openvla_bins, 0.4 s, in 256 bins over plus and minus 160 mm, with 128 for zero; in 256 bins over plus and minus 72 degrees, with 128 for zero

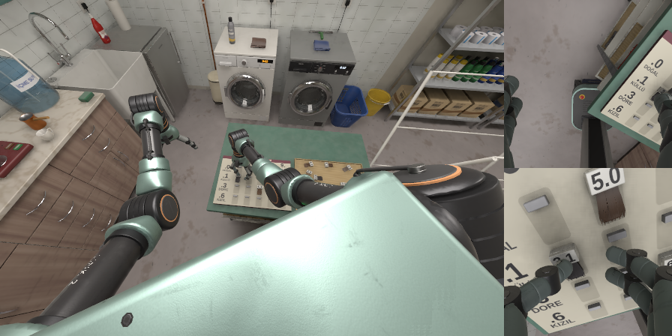R -52 36 879, 2 68 73, 93 26 -27, 32, tips 0 -24 145, 12 25 147, -12 25 147. L -313 -66 704, 0 50 87, 91 -35 20, 126, tips 0 75 145, 12 -74 147, -12 -74 147. Base. Head -24 60. Camera 830, 0 -50 -87

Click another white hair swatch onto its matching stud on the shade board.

126 131 132 128 128 128 74 128 126 128 128 128 128 128 128 128 128 128 128 128 128 128 255 128 128 128 128 128 128 128 128 128 128 128 128 128 128
